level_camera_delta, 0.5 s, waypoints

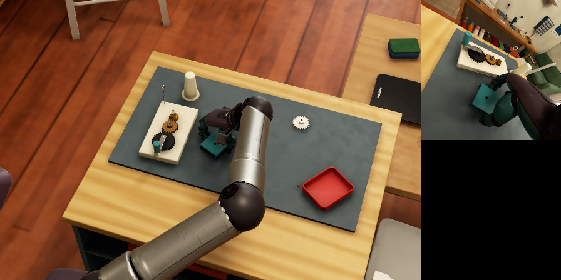R 17 1521 1147, -1 100 0, -75 0 67, 67, tips 15 6 124, 24 88 125, 7 88 125, -10 40 63, -21 39 58. Base. Camera 1555, 0 80 60, 100 0 0

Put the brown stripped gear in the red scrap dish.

R440434522500475500459t500520500i500480500m500477500r500500503l500501502 B500500500
